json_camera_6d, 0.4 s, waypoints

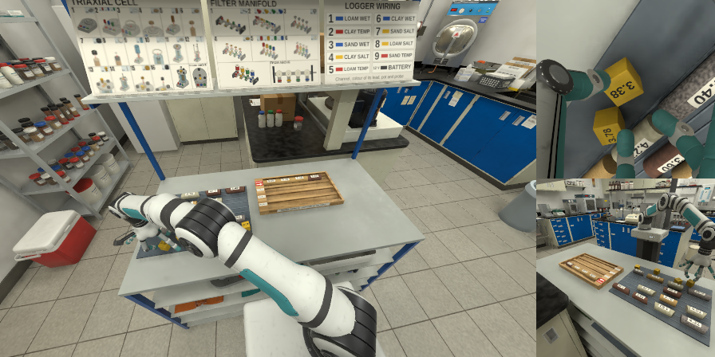R -471 261 777, 1 69 73, 13 -72 68, 53, tips 0 -35 147, 113 -37 129, 20 27 146, -20 28 146, -109 -35 133. Base. Camera 1663, 0 -74 -68
{"arm": {"position": [-0.471, 0.261, 0.777], "rotation": [-0.991, -0.092, 0.097, 0.134, -0.721, 0.680], "gripper": 0.053, "thumb": [0.000, -0.035, 0.147], "index": [0.113, -0.037, 0.129], "middle": [0.020, 0.027, 0.146], "ring": [-0.020, 0.028, 0.146], "little": [-0.109, -0.035, 0.133]}, "base": [0.000, 0.000, 0.000]}

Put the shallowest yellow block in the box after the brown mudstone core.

{"arm": {"position": [-0.467, 0.264, 0.779], "rotation": [-0.991, -0.088, 0.098, 0.131, -0.721, 0.681], "gripper": 0.052, "thumb": [0.000, -0.034, 0.147], "index": [0.113, -0.037, 0.129], "middle": [0.019, 0.027, 0.147], "ring": [-0.020, 0.028, 0.146], "little": [-0.113, -0.036, 0.129]}, "base": [0.000, 0.000, 0.000]}
